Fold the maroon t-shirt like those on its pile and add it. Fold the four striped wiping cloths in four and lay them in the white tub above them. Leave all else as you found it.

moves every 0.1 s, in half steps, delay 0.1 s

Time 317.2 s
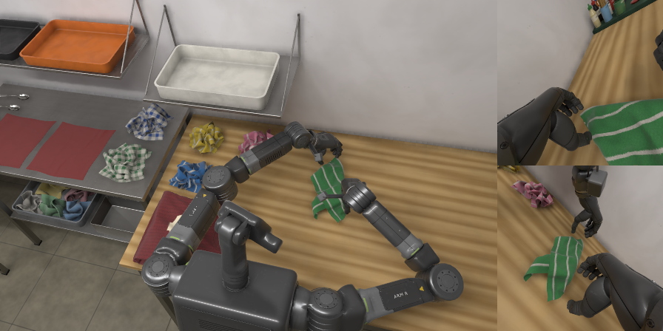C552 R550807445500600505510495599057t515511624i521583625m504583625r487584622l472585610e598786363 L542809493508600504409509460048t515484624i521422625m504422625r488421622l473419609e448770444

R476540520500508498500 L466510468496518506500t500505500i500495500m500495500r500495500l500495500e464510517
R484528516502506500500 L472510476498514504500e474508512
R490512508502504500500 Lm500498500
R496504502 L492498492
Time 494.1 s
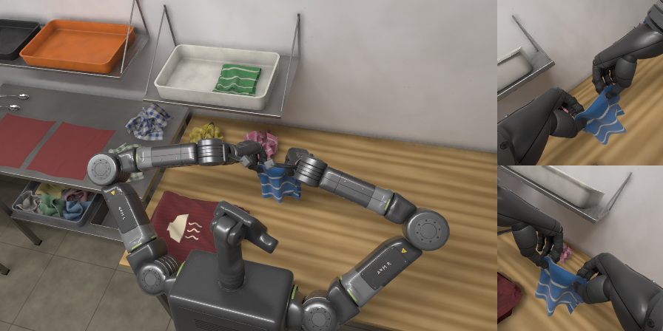C552 R505759444476596514509488599000t518546622i521561626m504559625r488553621l473556609e583734375 L484759450528596496445512418000t516456623i521440626m504442625r488447622l473445609e378729433

R498456496e496480504 L498456496e504484504
R500446498r500499500e494476504 L498448496t500493497i499509497m500503499e506480502
R500444498e494474504 L498444498t500490496i499510496m500504498e506476502
R500446498e494470500 L498446498t500494498i499508497m500503499e506472498
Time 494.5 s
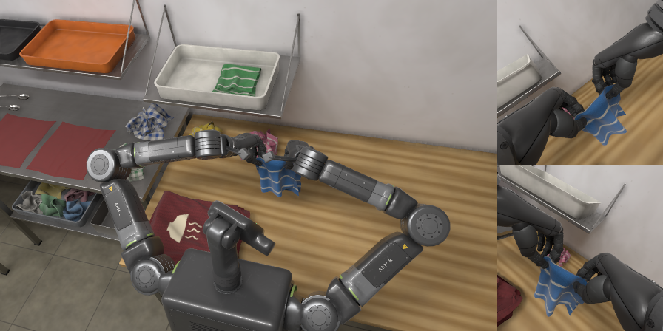C552 R505749444476596515509487599000t518546622i521561626m504559625r488552621l473556609e581729376 L484749449528596496445513418000t516456623i521440626m504442625r488447622l473445609e379725433

R500456498e494470496 L500456498t500493497i500509497e502470496
R500460498e496472496 L500462498t500492497e502474496
R500462498e496474496 L500462500t500491497i499510497e502474496
R500464498e496474496 L498462500t500494498i499508498e502476498
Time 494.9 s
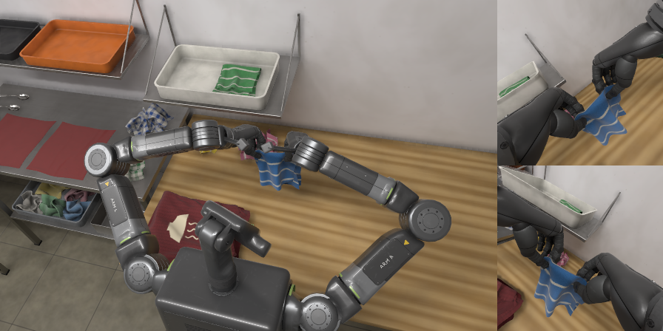C552 R505741443476596515509487599000t518546622i521561626m504559625r488552621l473556609e580723375 L484741449528596496445513418000t516456623i522440626m504442625r488447622l473445609e380719432

R500460498e496470496 L498458498e502472496
R500456498502500500500e496468496 L498456498t500495498r500501500e502470496
R500452498e494466496 L498454498t500493498l500501500e502466494
R500458500e494470498 L500458498t500492497i499509497e502470496
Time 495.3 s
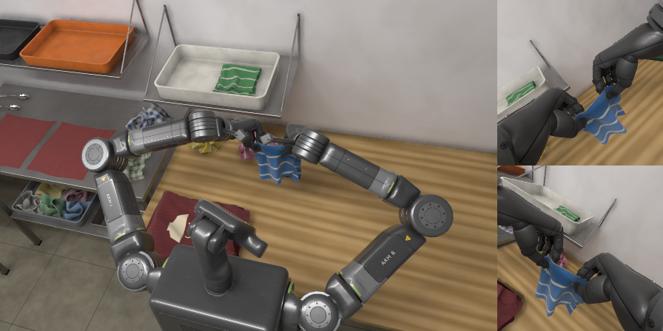C552 R505732443476596515509487599000t518546622i521561626m504559625r488552621l473556609e579717374 L484732449528596496445513418000t516456623i521440626m504442625r488448622l473446609e381713432

R500464500e496472498 L500464498t500491497i499510497m500504499e502472496
R500464500e496470498 L500464500t500490496i499511496m500504498e502472498
R500458498e496466498 L498458500t500493497i499509497e502468496
R500452498e494464500 L498452498t500494498m500503499e502466496
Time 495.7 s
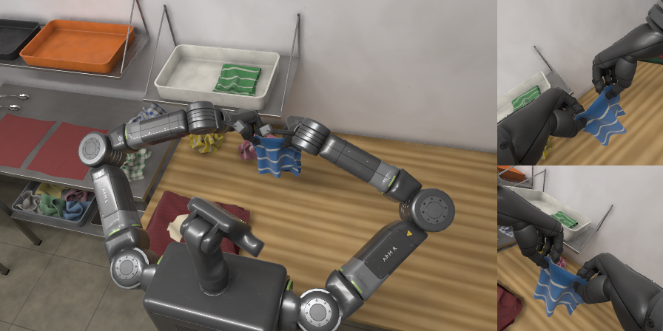C552 R505725444476596515509487599000t518546622i521561626m504559625r488552621l473556609e578711374 L484725449528596496445513418000t516456623i521441626m504442625r488448622l473446609e381707431

R500450498500500500500e494464500 L498452498m500503499e504466498
R500454498e494466500 L498454500t500492498i500509497e504468498
R500458500e494468502 L500458500t500491497m500504498e504470500
R500458500e494468502 L500456500t501490496i500510496r500501500e504470500
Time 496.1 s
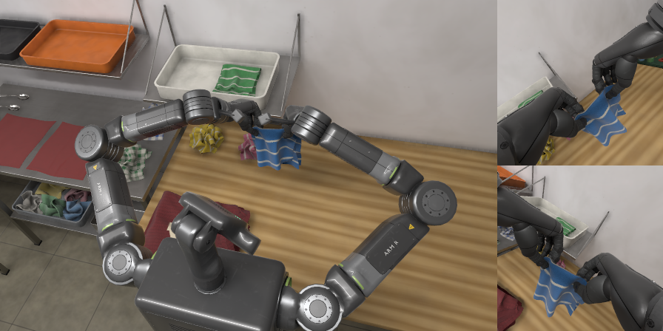C552 R505716444476596515509487599000t518546622i521561626m504559625r488552621l473556609e577704374 L484716450528596496445512417000t516456624i521440626m504442626r488448622l473446609e382701431

R500454500e496468502 L500456500t501489496i499511496m501505498l500501500e504470500
R500456498498500500500e496468504 L498456498t500493497i499509497m501504498e506470500
R500456498e496470506 L498456498e506472502
R500452498e496470506 L498452498e508470504
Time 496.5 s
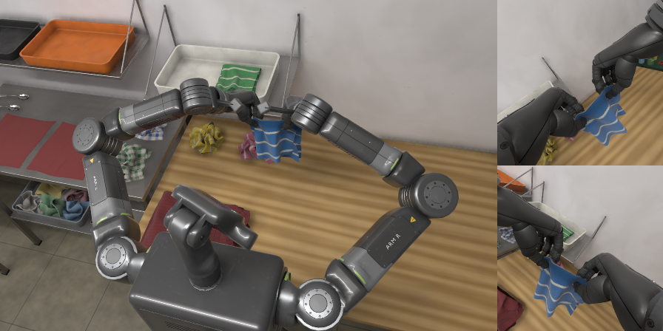C552 R505708444476596514509488599000t518546622i521561626m504559625r488552621l473556609e576697375 L484708450528596496445513418000t516456623i521440626m504442626r488449622l472447609e383695431

R500454498e496472506 L500454500t500493498e508472504
R500460498e496476506 L500460500498500500500e508478506
R500472498e498484506 L498472498e506486506
R500482498e496496508 L498480498e506498506
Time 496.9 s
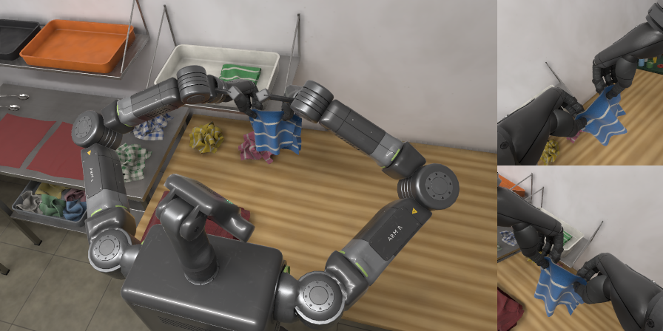C552 R505700444476596514509488599000t518546622i521561626m504559625r488552621l473556609e575693376 L484700450528596495445512417000t516456624i521440626m504442626r488449622l472447609e385690432

Re496506508 Le508510506
Lt500492497i499510497
Lt500493497
hold
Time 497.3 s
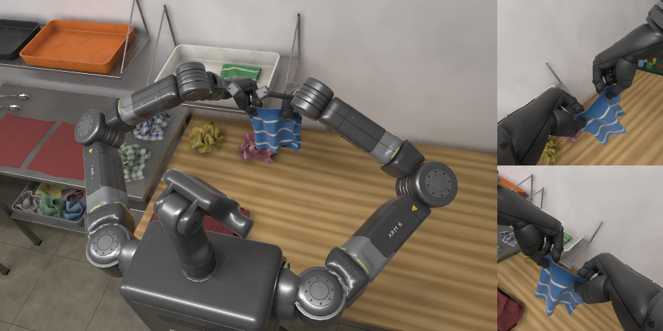C552 R505700444476596514509488599000t518546622i521561626m504559625r488552621l473556609e575693377 L484700450528596495445512417000t516456623i521440627m504442626r488449622l472447609e386691432

Lt500492497
Lt500490496i499511496m500504498
R500496498 Lt501488495i499512496m500505498
Lt501486495i499513496
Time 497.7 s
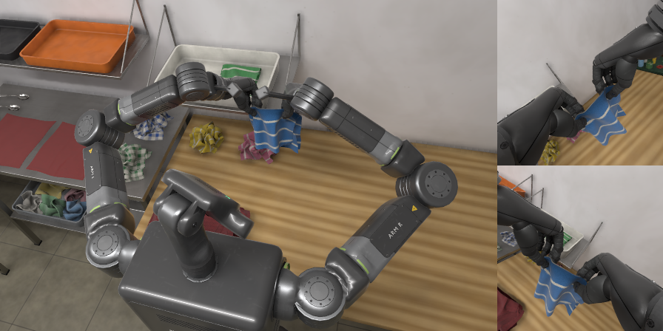C552 R505700444476596514509488599000t518546622i521561626m504559625r488552621l473556609e575693377 L484700450528596495445512417000t516456623i521440626m504443625r488449622l472447609e386691432

Lt501484493i499514495m500506497
Lt501483492
Lt502482492i499516494m500507497
hold
hold
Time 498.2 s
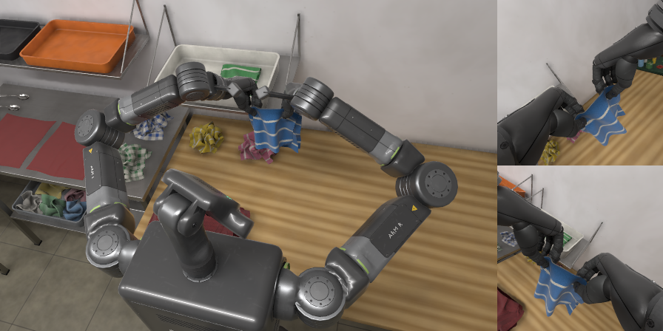C552 R505700444476596514509488599000t518546622i521561626m504559625r488552621l473556609e575693377 L484699450528596495445512418000t516456623i521440627m503443625r488449622l472447609e386691432

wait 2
Lt502482492 B502503501
B509511506
B518523512
B527535517
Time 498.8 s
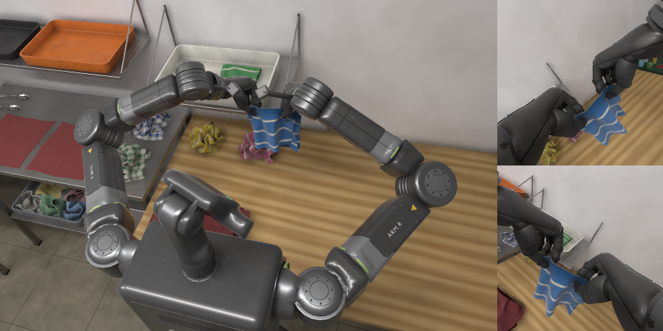C552 R503699446475596514508487599000t518546622i521561626m504559625r488552621l473556609e571693384 L482699452527596496446512417000t516456623i521440627m503443625r488449622l472447609e380691436

B532542520
B535545522
L496500502500500500500 B534544522
Lt501485494i500514495m501505498 B530539519
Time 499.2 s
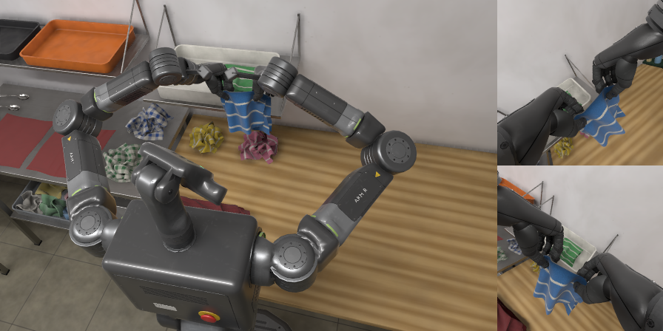C552 R480700470475596512502488599000t518546622i521561626m504559625r488552621l473556609e553693410 L458700474529596497451512414000t516456623i521440627m503443625r488449622l472447609e360692449

Lt501491497i500510497m501504499 B524531515
Lt500493498i500509497m501503499 B514518509
B506507504
Lm500504498r500501500
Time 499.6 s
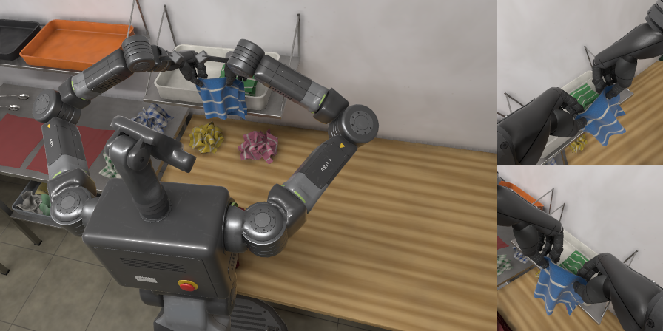C552 R466700482475596511498488599000t518546622i521561626m504559625r488552621l473556609e545693421 L444700485528596498454512412000t516456624i522440627m504443626r488449622l472447609e350691456

Li499510497
hold
Lt500491497
Lt500489496i499511496m501505498l500501500
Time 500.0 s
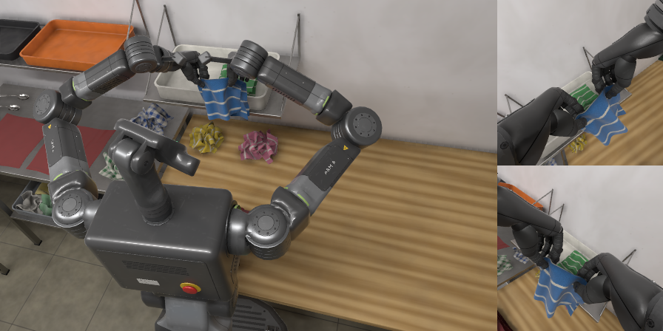C552 R468699480474596511498488599000t518546622i521561626m504559625r488552621l473556609e544693422 L447699483528596499454512412000t516456624i521441627m504443626r488450622l472447609e350691456

Lt501487495i499513496
Lt501485494i499514495m500506497
Lt500491497i499510497m500505498
Lt500492497
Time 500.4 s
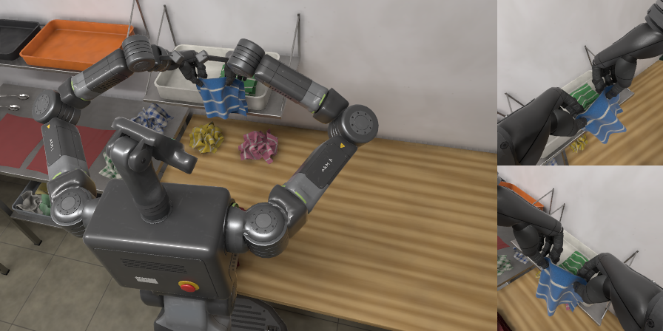C552 R467700481475596511498488599000t518546622i521561626m504559625r488552621l473556609e544693422 L446700484528596498454512412000t516456624i522441627m504443626r488450622l472448609e350691456

hold
hold
Lt500489496i499512496
R498498498 Lt501487495i499513496m500505498
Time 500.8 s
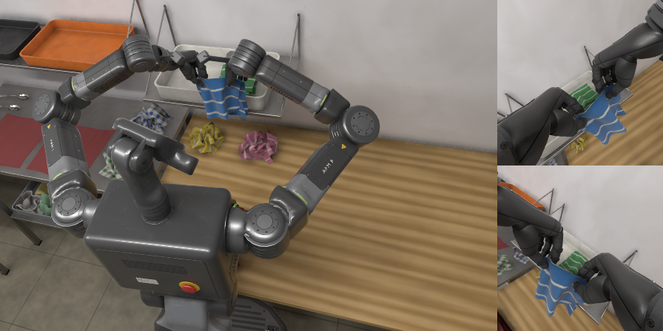C552 R468700481474596511498488599000t518546622i521561626m504559625r488552621l473556609e544693422 L446699484528596498454512412000t516456624i521440627m504443626r488450622l472448609e350691456

Lt501485494i499514495m500506497
Lt501483493i499515495
R496498498 L494498498t500491497i499511497m501505498r500501500
R482496502500502500500 L482496502500502500500t500492497i499510497m501504498
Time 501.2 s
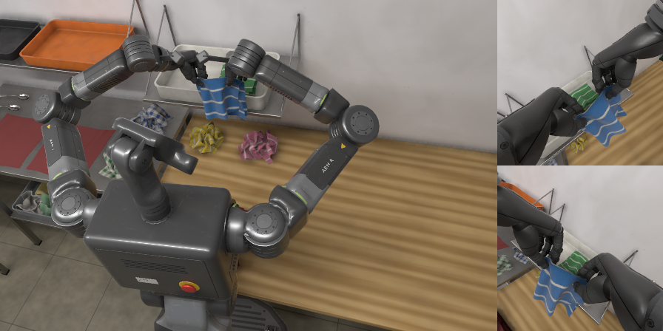C552 R467700481474596511498488599000t518546622i521561626m504559625r488552621l473556609e544693422 L446700484528596498454512412000t516456624i521441627m503443626r488450622l472448609e350691456

R466494508500506500500 L464494509
R448492513500508498500 L446494517500504502500t500489496i500511496m500505498
R436494517498508498500 L434494523500504502500t500491497i500510497
R434494519498510498500 L432494527500504502500t500489496i499511496
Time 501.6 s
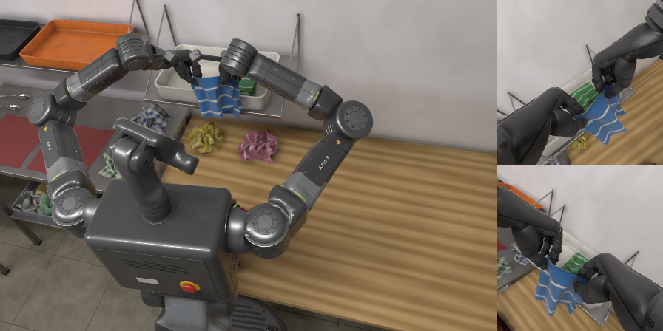C552 R460699483475596512502488599000t518546622i521561626m504559625r488552621l473556609e536690427 L439699487527596498452511413000t516457624i521441627m504443626r488451622l472448609e344693453

R436494519498510500500 L436494531500504502500t500487495i499512495m500506497
R440496519500510500500 L442496531500504502500t501484494i499514495
R446498523500510500500 L445496535500504502500t501482493i499515495m501507497
R450498533 L447498539t501481491i498516494m501507496
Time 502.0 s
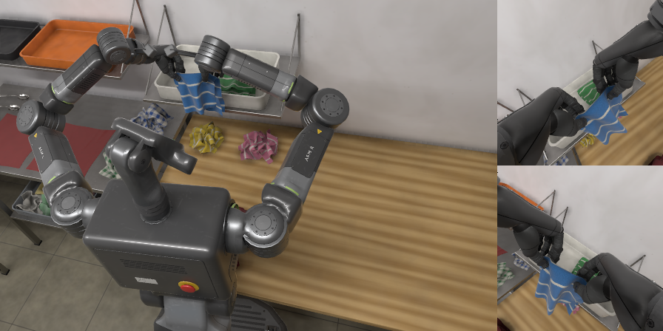C552 R447699487477596512508490599000t518546622i521561626m504559625r488552621l473556609e524687434 L426699493526596497450511414000t516456624i522441627m503443626r488451622l472448609e337696450

R457500539 L455500541t501483493i498515495m501507497
R469500538e462492513 L465500538t501481492i499517494l500501500
R482500528 L480500528t501480491m500507496
L492498512
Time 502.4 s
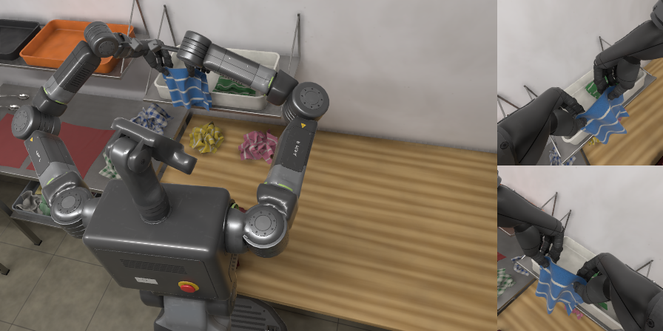C552 R439699495477597512510490599000t518546622i521561626m504559625r488552621l473556609e516685437 L417699501526596496449510415000t516456624i522440627m504443626r488451622l472449609e335697449

Lt501480491
Lt501482492i498516494m501507497
Lt501480491i498517494m501508497
R502498498
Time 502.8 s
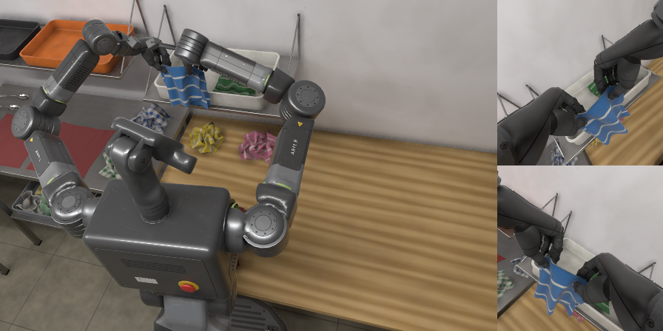C552 R438699496477596512510490599000t518546622i521561626m504559625r488552621l473556609e515685437 L417699502526597496449511415000t517456624i522441627m504443626r488451622l472449609e335697449

hold
hold
Lt500483493i498515495m500507497
Lt499489496i498512496m500505498
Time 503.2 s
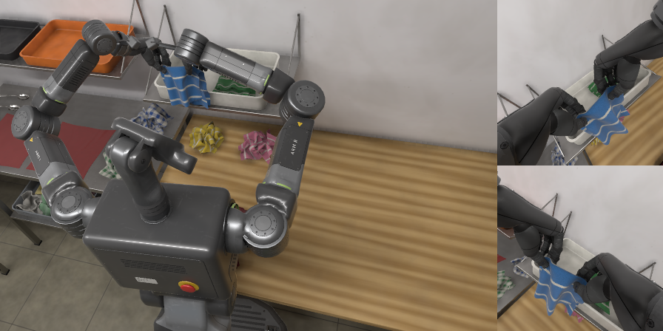C552 R438699496477596512510490599000t518546622i521561626m504559625r488552621l473556609e515685437 L417699502526597497449511414000t517456624i523441627m504443626r488451622l472449609e335697449

R506498502 L504498502t499490496i498511496
R508498510 L506498510t500488495i498512495m501506497
R512502522 L510502522t500485494i498514495
R516504534 L514504534t500483493i498515495m501507497e518498510
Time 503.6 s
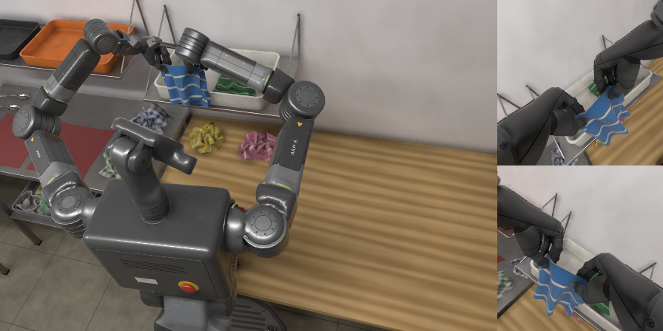C552 R439699498477596512510490599000t518546622i521561626m504559625r488552621l473556609e515686437 L417699504526597497449511415000t516456624i522440627m504444626r488451622l472449609e336697450

R517506540 L515506542t501482492i499516494e526496514
R517508544500500500500 L513506544t501480491i499518493m500507496e524496512
R515510544 L513510544e528500514
R513512542 L511510542500500500500i498517494
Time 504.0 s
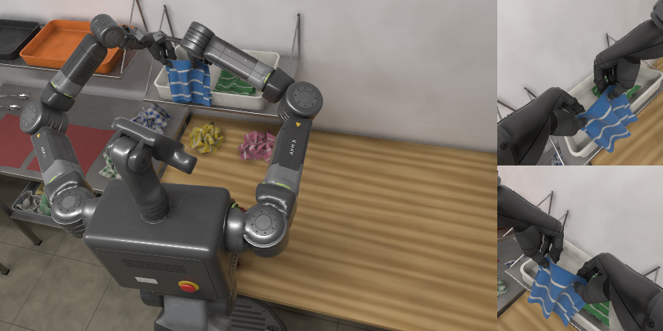C552 R441701507477597512510490599000t518546622i521561626m504559625r488552621l473556609e513688438 L420701513526597496449510415000t517456624i522441627m504444626r488451622l472449609e341696452

R513512542500500500500 L511514542498500502500
R513516542498500500500 L511516542
R513518542 L511518542
R513520540498500500500 L511520540
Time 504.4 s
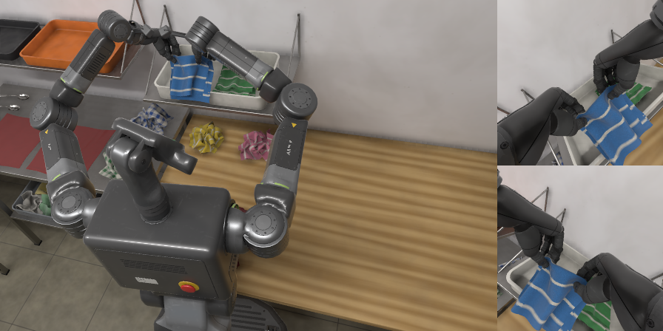C552 R443705516477597510509492599000t518546622i521561626m504559625r488552621l473556609e510690440 L422705522525597495449509415000t517456624i522440627m504444626r488451622l472449609e347697455

R515522538498500500500 L511522538498500502500
R515524536 L511524536
R515528536498500500500 L513526536498498502500
R516530534498502500500 L512530534498498502500
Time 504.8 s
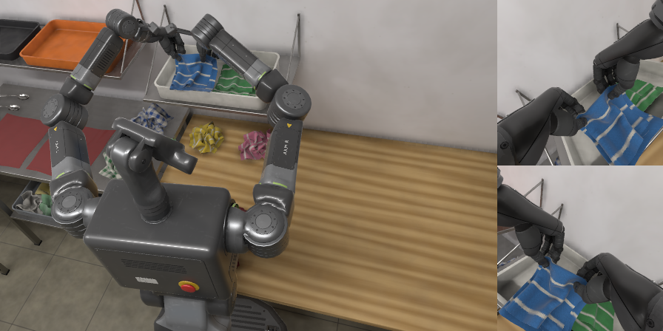C552 R445710524477597509509493599000t518546622i521561626m504559625r488552621l473556609e506692441 L424710530524597493449507414000t517456624i522440627m504444626r488451622l472449609e354698458

R512532532498502502500 L510532532498500502500
R512534528498500500500 L510534528498500502500
R512536526496500500500e478510506 L508534526498500502500
R510536524e478508506 L508536524498500502500
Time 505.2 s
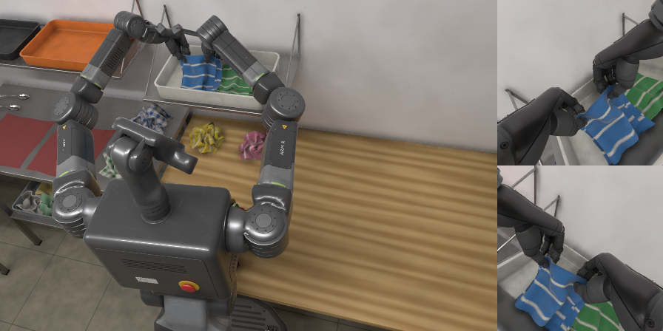C552 R447717530477597506509496599000t518546622i521561626m504559625r488552621l473556609e502695442 L426716536523597491449505414000t517456624i522440627m504444626r488451622l472449609e360700460

R510538522498500500500 L508538522498500502500
R510542520498500500500 L508542520498498502500
R510540516 L506540516498498502500
R508530512498500500500 L504532512
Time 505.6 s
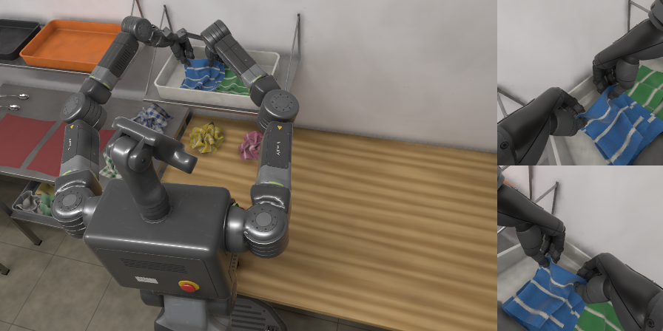C552 R448725535476597504509498600000t518546622i521561626m504559625r488552621l473556609e499698443 L427725541522597490449502414000t517456624i522441627m504444626r488451622l472449609e365702461

R506520506 L502520506500500502500
hold
hold
hold
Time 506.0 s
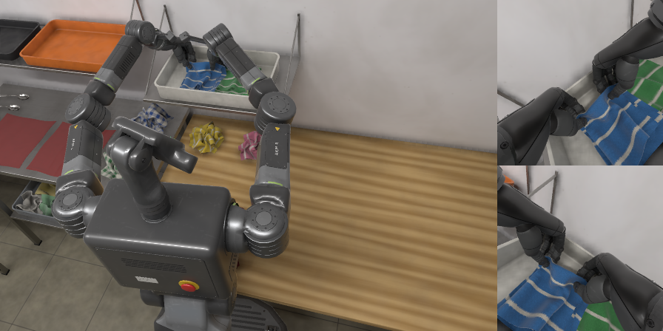C552 R448728536476597504509498600000t518546622i521561626m504559625r488552621l473556609e498699443 L427728542522597489449502414000t517456624i522441627m504444626r488451622l472449609e366703461

R506498496
R508498496t499506497i499490497m500496499r500502500l500502500 L498498498t500486494i498514495m501506497r499499500l500498500
R508500498t498496501i500495499m500499500r500506501l500504500 L498498500t499500499i499505498m500500499r499493500l500494500
R508498500t497488502i500499499m500502500r500509501l500507500 L498498500t499505500i499504498m500501499r500493500l500494500
R508498502t497486503i500501500m500504500r500509500l500507500 L498496500t498512500i500498498m500494499r500490500l499490500
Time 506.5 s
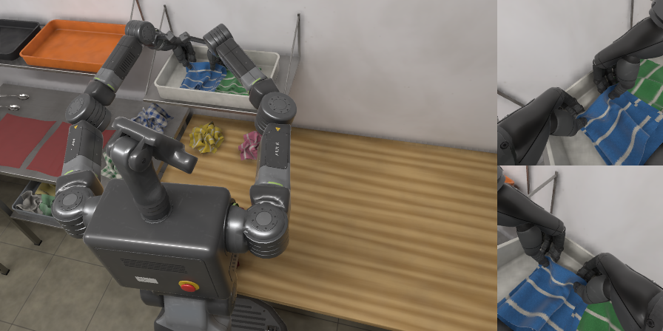C552 R449728536476597504509498600001t518543622i521560626m504558625r488556621l473559609e498699443 L427728542521597489449502414000t516457624i521441627m504443626r487447622l472446609e367703461

R504496500t497489502i500501500m500502500r500504500l500503500 L502496500t498508501i500502499m500499500r500497500l500496500
R502496500t499493501i500504500m500504500r500504500l500504500 L506496500t499511500i500495499m500494500r500493500l500493500
R504496500t500498500i500502500m500502500r500502500l500502500 L506496500t500504500i500497500m500497500r500496500
R504496500t500497500i500504500m500504500r500504500l500504500 L504496500t500506500i500493500m500494500r500493500l500493500
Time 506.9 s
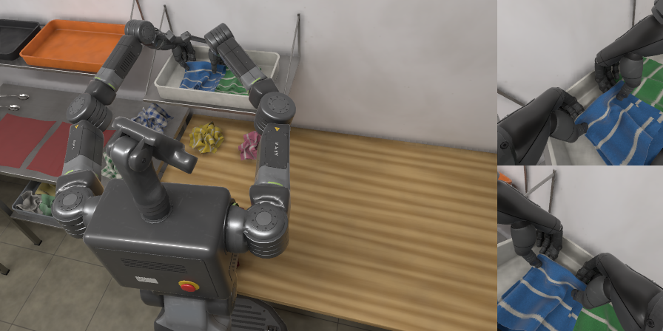C552 R449728537477597504509498600017t515530625i521562625m504562625r488563622l473565609e497699443 L427728543521597489449502414014t514468624i521440625m504439625r487439622l472438609e368703462

R504496500i500503500l500503500e492490500 L502496500
R504492502e488486500 L502492502t500502500
R506486504e484480500 L500484504
R506480502e482480502 L502478504
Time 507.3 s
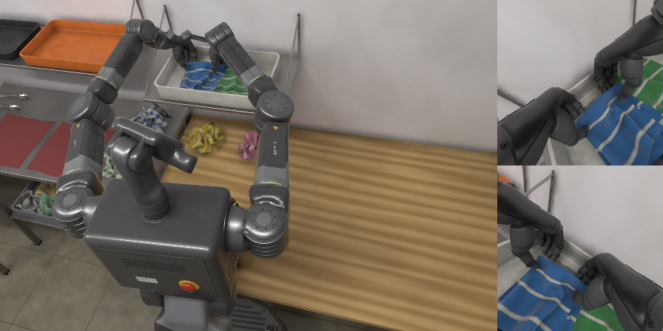C552 R450727538477597504509498600022t515528625i521566625m504565625r488566622l473568609e496696443 L427727544522597489449502414023t515472624i521434625m504435625r487434622l472432609e370701462

R506474502e480478500 L504474504
R504472502e476478498 L504470502
R504466502 L502468502
R502460498 L502458498
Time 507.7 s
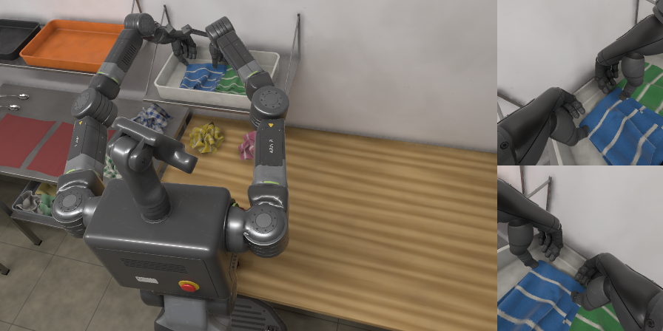C552 R451723540477597504509498600022t515528625i521566625m504565625r488566622l472568609e493692443 L427723546521597489449502414022t515472624i521434625m504435625r487434622l472432609e374697462

R500454492 L500456492
R500448486 L500448484
R498444480r500501500 L498444480t500501500l500499500
R500458474502500500500 L494458476
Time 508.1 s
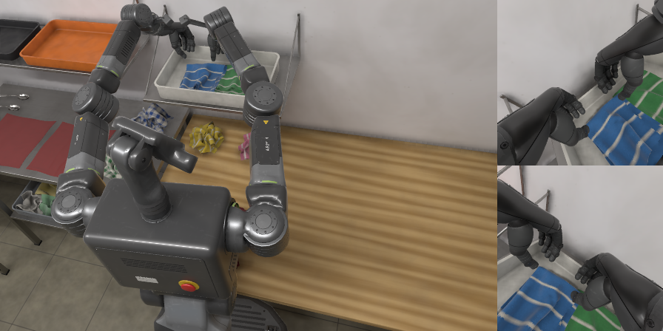C552 R450713539477597504509498600022t515528625i521566625m504566625r488566622l472568609e491687442 L427714545522597489449502414022t515472624i521434625m504435625r487434622l472432609e375692461

R502476468t500499500i500501500m500501500l500501500 L492476472502500498500i500499500m500499500r500499500
R507488458504498500500 L491488464504500496500e438516495
R505488448506496500500t500499500m500501500r500501500l500501500e576498489 L487486454506500496500t500501500m500499500r500499500l500499500
R505484442506496500500 L485484446506500496500m500499500
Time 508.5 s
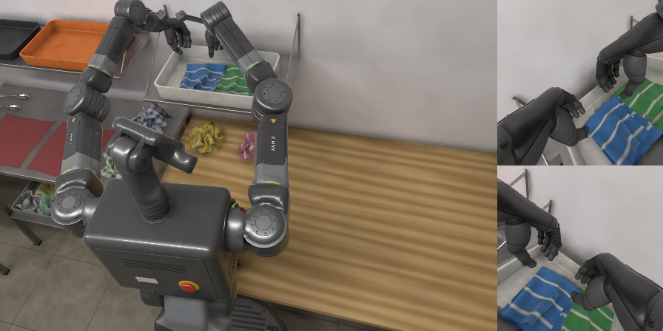C552 R450709533477597506509496600024t515527625i521566625m504566625r487567622l472569609e503686440 L425709540523597491449504414024t515472624i521434625m504434625r487433622l472431609e363694460

R503482440506496500500t500499500i500501500m500501500l500501500 L485482446i500499500r500499500
R503486448504498500500 L489486454504500498500
R505490462504498500500 L492490468502500498500
R504494480 L498494482
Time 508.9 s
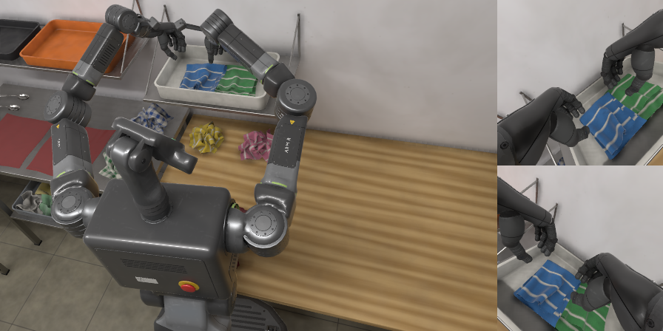C552 R451706522477597510507492599026t514527625i521567625m504567625r487568622l472570609e513685438 L422706530524597495450508414025t514473624i521433625m504433625r487432622l472431609e353696458

hold
L502498496500502500500
hold
hold
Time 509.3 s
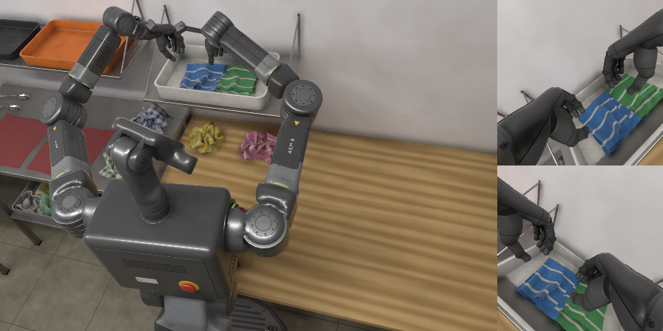C552 R451706521477597510506491599026t514527625i521567625m504567625r487568622l472570609e514685437 L422706529525597495449509414026t514473624i521433625m504433625r487432622l472431609e352697457

hold
hold
R504496494 L504496496
hold
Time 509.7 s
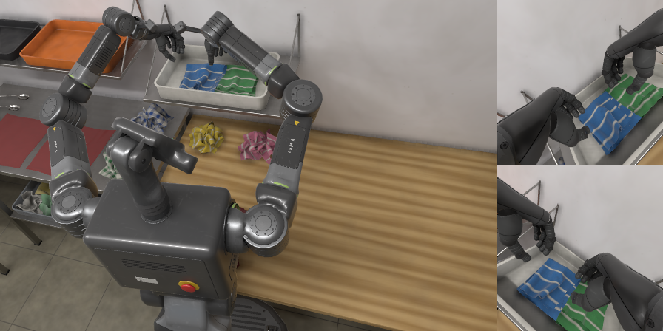C552 R451706521477597510506491599026t514527625i521567625m504567625r487568622l472570609e514685437 L422706529525597495449509414026t514473624i521433625m504433625r487432622l472431609e352697457

R504498496
hold
hold
R494514500504502502500t501499500i500501500m500501500r500501500l500501500 L506516498500496500500t501503500i500497500m500497500r500497500l500497500
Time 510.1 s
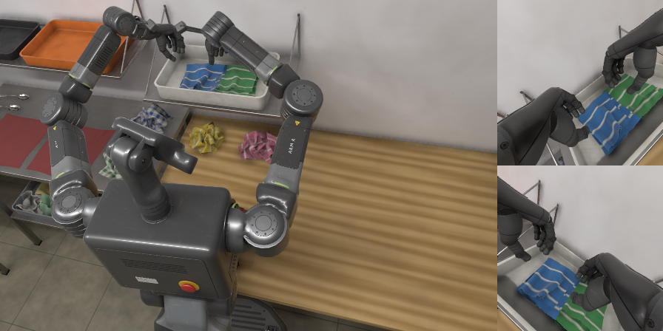C552 R451706521477597510506491599026t514527625i521567625m504567625r487568622l472570609e515685437 L422706529525597495449509414026t514473624i521433625m504433625r487432622l472431609e352697457

R486530504510504504500t501498500i500502500m500502500r500502500l500502500 L510534500500494500500t501504500
R480542508512504506500r500502500 L512546502498494502500t500506500i500495500m500495500r500495500l500495500
R482538508512506506500t500498500m500502500r500502500l500502500 L512542504498494502500t500503500i500498500m500497500r500498500l500497500
R484536506512506506500t500498500i500502500m500502500r500502500l500502500 L512538502500494500500t500505500i500495500m500495500r500495500l500494500
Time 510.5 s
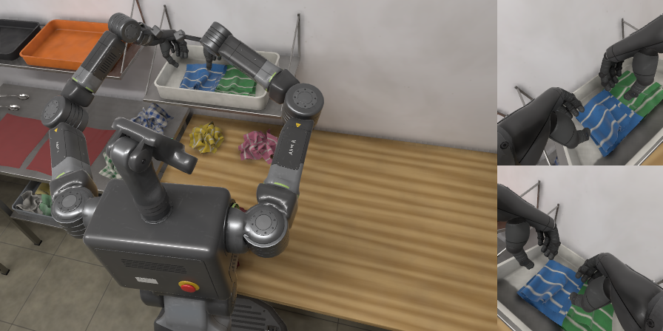C552 R448713523474595517510485598030t515525625i521569625m504569625r487570622l472572609e515690438 L424713530525597495452507412035t515478624i521428625m504428625r487428622l472426609e352700458

R484534504512506504500t500498500r500502500l500502500 L510538500500494500500t500502500i500498500m500497500r500498500l500497500
R488532502512504504500t500498500i500502500m500502500r500502500l500502500e504520502 L508534498500494500500t500506500i500494500m500494500r500494500l500494500
R490530502512504504500t500498500i500502500l500502500e502516502 L506532500498494502500t500502500i500498500m500498500r500498500l500498500
R496528500510504504500m500502500r500501500 L504528498498494502500t500506500i500495500m500495500r500495500l500495500
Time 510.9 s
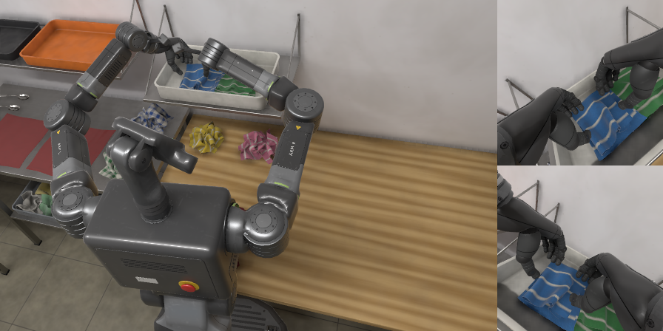C552 R445719525472592526514477596034t515522625i521572625m504572625r487572622l472574609e516694438 L425721531525597495456507410045t515483624i521423625m504423625r487423622l472420609e352704458

R498528498508504504500r500501500 L504526498e498510498
R502522498506504504500t500499500 L504522498500496500500e496504498
R502524496 L502522498
R502526496 L500524496
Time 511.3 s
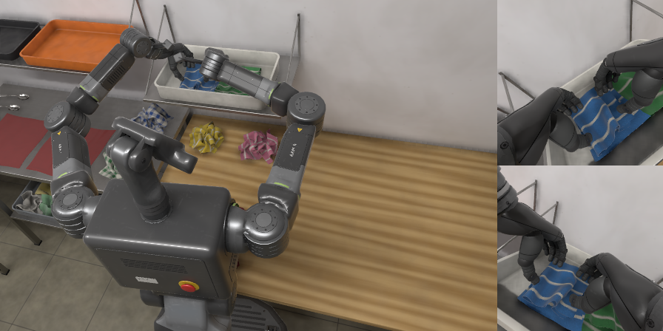C552 R444725525470591530516474595036t515521625i521572625m504573625r487573622l472575609e518697438 L426726531524597495458506409052t515487624i521420625m504420625r487420622l472417609e351705457

R500522498 L500520496
R502518498 L500516496
R502516496 L502514498
R502510496 L502510498
